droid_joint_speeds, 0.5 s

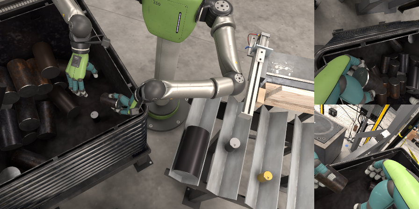R joints 123 41 -107 100 88 -65 65, 590 -133 678, -1 17 -98, 100 0 -1, 75, tips 15 1 124, 21 92 126, 4 92 125, -12 92 122, -28 94 107. L joints 86 29 -74 87 99 -68 135, 595 -39 619, -3 -96 -29, -26 -27 93, 43, tips 13 -22 124, 20 -80 126, 4 -80 125, -12 -71 122, -27 -88 110. Camera 936 250 1492, -41 -12 -90, -38 92 5

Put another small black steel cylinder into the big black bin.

[0.00, 0.00, 0.00, 0.00, 0.00, 0.00, 0.00, 0.22, 0.000, 0.000, 0.000, 0.000, 0.000, 0.000, 0.000, 0.000, 0.000, 0.000, 0.000, 0.000, 0.000, 0.000, 0.000, -0.05, -0.23, -0.01, -0.04, -0.10, 0.24, 0.19, 0.71, 0.002, 0.001, 0.000, 0.000, 0.000, 0.000, 0.000, 0.000, 0.000, 0.000, 0.000, 0.000, 0.000, 0.000, 0.000]
